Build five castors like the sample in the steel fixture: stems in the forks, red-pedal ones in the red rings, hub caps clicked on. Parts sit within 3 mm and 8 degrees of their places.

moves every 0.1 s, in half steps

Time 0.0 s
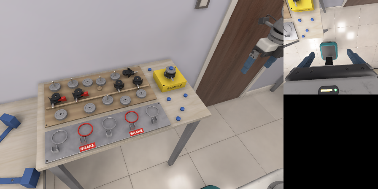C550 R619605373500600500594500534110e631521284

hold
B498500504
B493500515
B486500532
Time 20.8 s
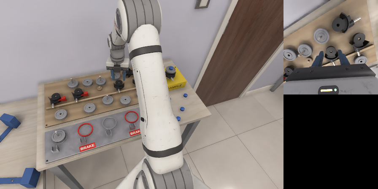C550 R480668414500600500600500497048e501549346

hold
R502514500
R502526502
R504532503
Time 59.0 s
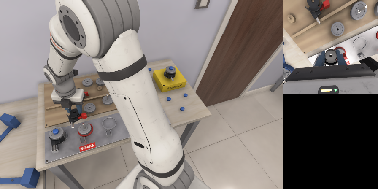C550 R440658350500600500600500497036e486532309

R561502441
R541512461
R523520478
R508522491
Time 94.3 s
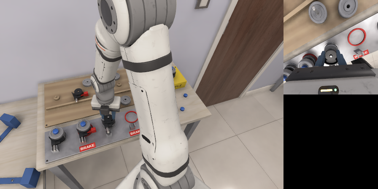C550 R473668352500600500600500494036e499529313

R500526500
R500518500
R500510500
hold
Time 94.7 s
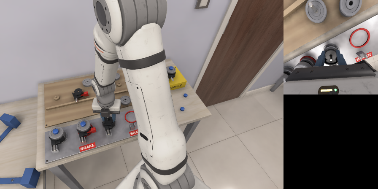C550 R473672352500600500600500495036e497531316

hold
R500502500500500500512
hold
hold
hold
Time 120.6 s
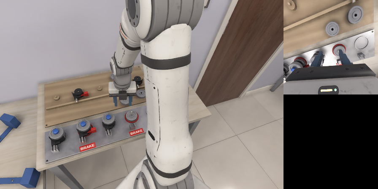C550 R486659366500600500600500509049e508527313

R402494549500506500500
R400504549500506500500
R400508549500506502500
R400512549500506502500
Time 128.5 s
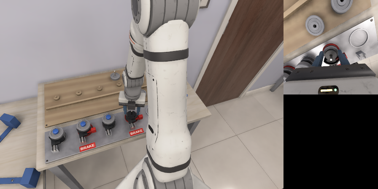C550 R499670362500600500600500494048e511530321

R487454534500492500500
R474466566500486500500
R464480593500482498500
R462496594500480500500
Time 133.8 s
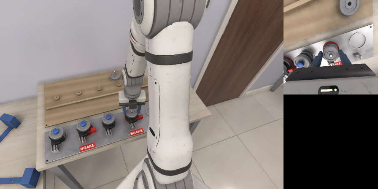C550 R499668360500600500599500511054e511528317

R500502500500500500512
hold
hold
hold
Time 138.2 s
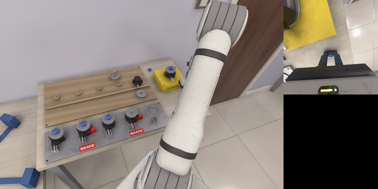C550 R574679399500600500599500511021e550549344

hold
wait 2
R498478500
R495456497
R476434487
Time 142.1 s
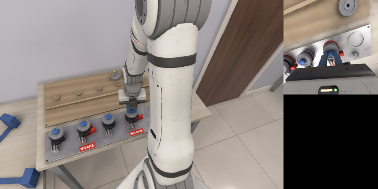C550 R499665360500600500599500511021e512527314

R500500500
R500494500
R500492500
R500492500
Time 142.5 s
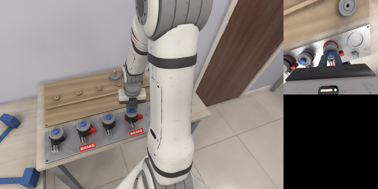C550 R499665360500600500599500511021e512526313

hold
hold
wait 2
R500504500
R500508500500500500512
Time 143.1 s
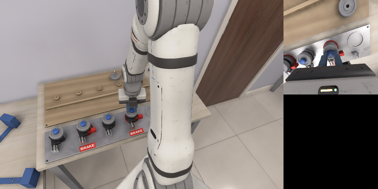C550 R499664360500600500599500511021e512526313

hold
R500502500
hold
hold
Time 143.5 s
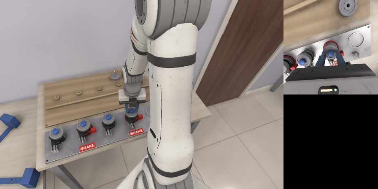C550 R499665360500600500599500511033e512526314

hold
R500478500500500500535
R499456506
R490438531
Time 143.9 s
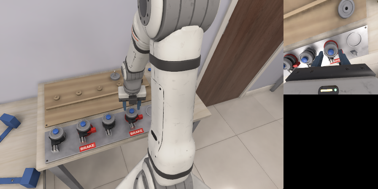C550 R499660361500600500599500511055e513525311

R478440557
R466462585
R461490598
R460508606
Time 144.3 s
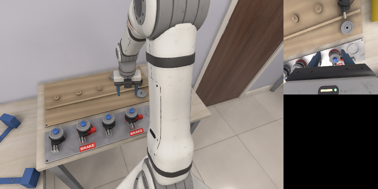C550 R492653378500600500599500511068e512527314

R459512608
R458512606
R458512606
R460514606
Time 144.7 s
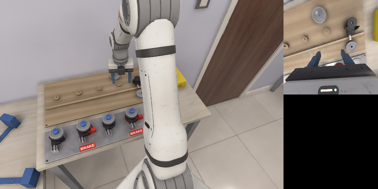C550 R484656400500600499599500511068e506536330

R460514606
R460516606
R460518604
R465520589
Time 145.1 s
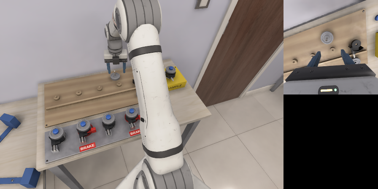C550 R476659421500600499599500511068e501549345

R473520570
R483518541
R492516519
hold
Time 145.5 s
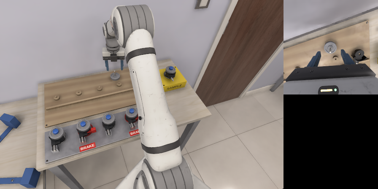C550 R473663429500600499599500511068e498557352

hold
hold
hold
R498524498
R496548497
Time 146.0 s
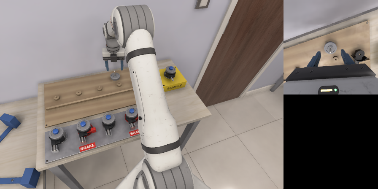C550 R473664428500600500599500511068e498558352

R498560498
R500550500
R500534500
R500520500
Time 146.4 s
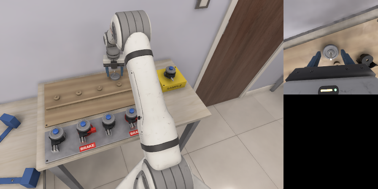C550 R473675428500600500599500511068e496562356

R500510500
R500502500
hold
R500498500500500500476
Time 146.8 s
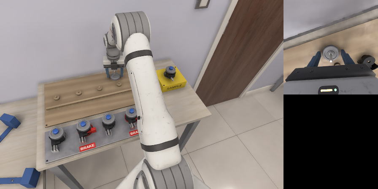C550 R473676428500600500599500511068e496563356

hold
hold
hold
hold
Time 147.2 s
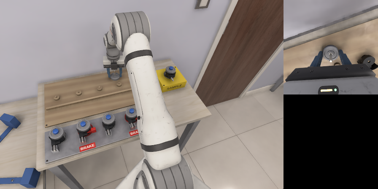C550 R473676428500600500599500511054e496563356

hold
R502478498500500500490
R508454491
R524432474
R545430452
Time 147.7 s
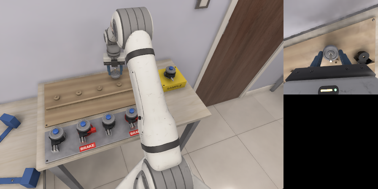C550 R475668426500600500599500511054e498557352

R563442433
R573460421
R579482414
R581494413
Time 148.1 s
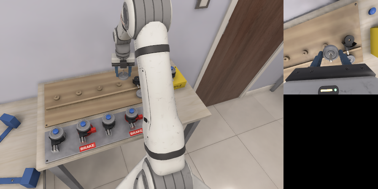C550 R488660411500600500599500511054e506543340

R581502413
R581504413
R581508413
R579510412
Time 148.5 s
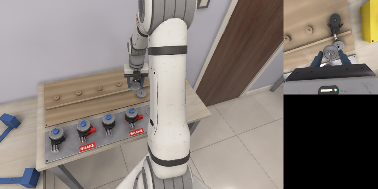C550 R505660394500600500599500511054e514534330

R579510414
R577512416
R568514428
R553518443
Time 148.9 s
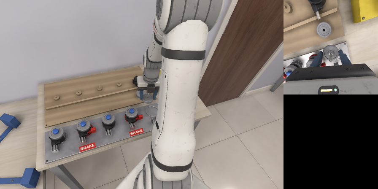C550 R518663378500600500599500511054e521529322

R529516467
R513514486
R502508498
R500504500
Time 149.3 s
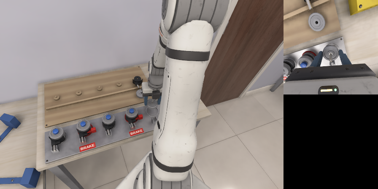C550 R524666372500600500599500511054e523529322

hold
hold
hold
R505518487
R509536477
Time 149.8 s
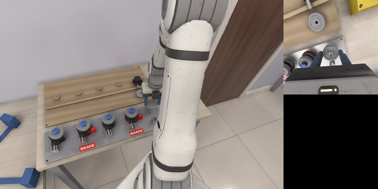C550 R524666372500600500599500511054e523529322

R508540479
R504532493
R500524498
R500518500
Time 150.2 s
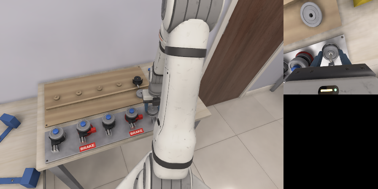C550 R525674369500600500599500511054e524532327

R500510500
hold
hold
R500502500500500502512
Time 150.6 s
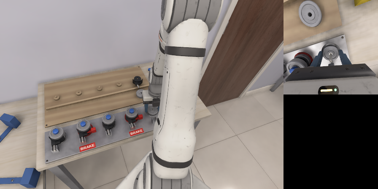C550 R525675369500600500599500511054e524533328

hold
hold
hold
hold
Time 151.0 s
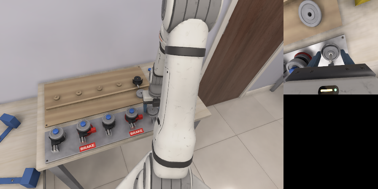C550 R525676369500600500599500511066e524533328

hold
hold
hold
R498480502500500500482
R496458507
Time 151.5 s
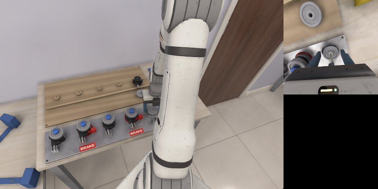C550 R525673370500600500599500511066e524532328

R490438527500502498500
R483436552500504500500
R472450578500506500500
R466470593500508500500
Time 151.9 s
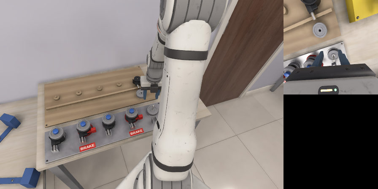C550 R521662381500600500600500508048e522529322

R463490599500508500500
R465500601500508500500
R464506603500508500500
R464508603500510500500
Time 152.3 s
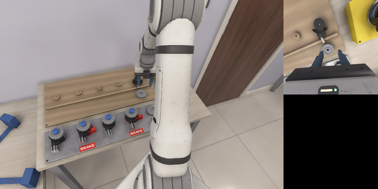C550 R514662402500600499600500502048e519536334

R462512603502510500500
R465516599502508500500
R470518584502506500500
R476518565502504500500
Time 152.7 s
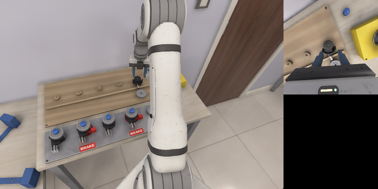C550 R507665420500600500600500497048e515547347

R486516538502504500500
R494514517
R499510504
hold
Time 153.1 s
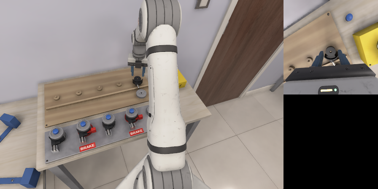C550 R506668424500600500600500495048e514551351

hold
hold
R500512500
R500524502
R500532502500498500500
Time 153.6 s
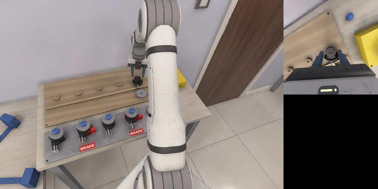C550 R506670424500600500600500495048e514553352

R500526502
R500518498
R500510498
R500506500
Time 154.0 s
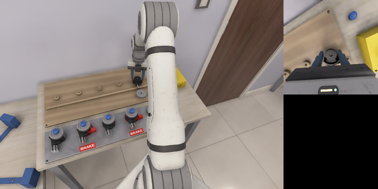C550 R506674424500600500600500496048e514555353

hold
hold
R500498500500500500477
hold
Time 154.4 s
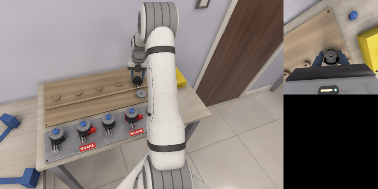C550 R506674424500600500600500496043e514555354

hold
hold
hold
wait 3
R500476498
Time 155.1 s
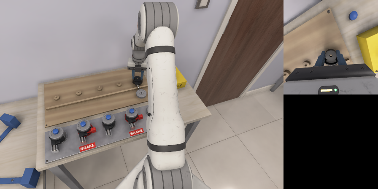C550 R506674424500600500600500496036e514555353

R504456493
R514446462
R528456426
R537464401
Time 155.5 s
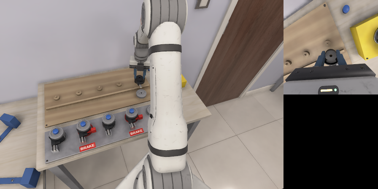C550 R509665414500600501600500496036e515546346

R541470392498502500500
R541474390
R541478390
R541480390
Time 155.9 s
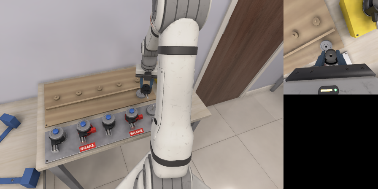C550 R516660395500600500600500496036e520534330

R541484392
R537492399500502500500
R532500413
R522510441
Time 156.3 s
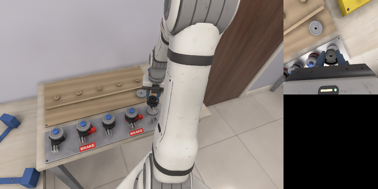C550 R524659373500600501600500495036e523527316

R513518468498500500500
R504522489
R501520496
R500516500
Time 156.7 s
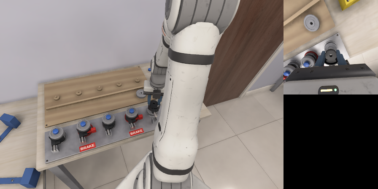C550 R525663370500600500600500495036e524527317

R500514500
hold
R500504500
hold
hold
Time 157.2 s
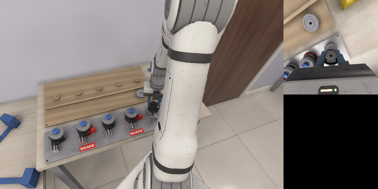C550 R525664370500600500600500495036e524528319

hold
R500512500
R500524500
R500532500
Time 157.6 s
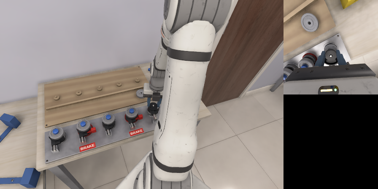C550 R525667370500600500600500495036e524529321

R500532500
R500526498
R500518500
R500508500
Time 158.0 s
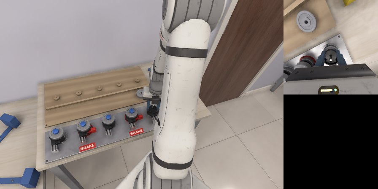C550 R525672370500600500600500495036e524531326

hold
R500502500
hold
hold
R500502500500500500512
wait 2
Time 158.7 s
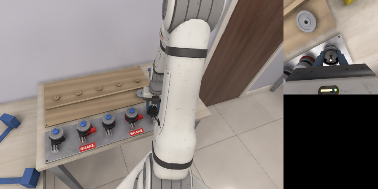C550 R525673370500600500600500495047e524532326

hold
hold
hold
R500478500500500500520
R496456507
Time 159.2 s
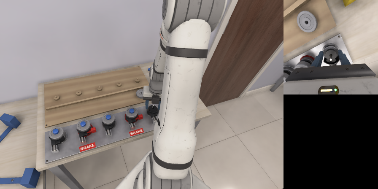C550 R525670371500600500600500495055e524531325

R480454537500494500500
R461470570500486500500
R450492596500482500500
R447506599500482500500
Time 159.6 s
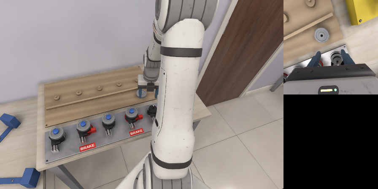C550 R518665385500600500600500504068e521532326

R454516586500484500500
R463522568500488500500
R480522539500492500500
R492518517
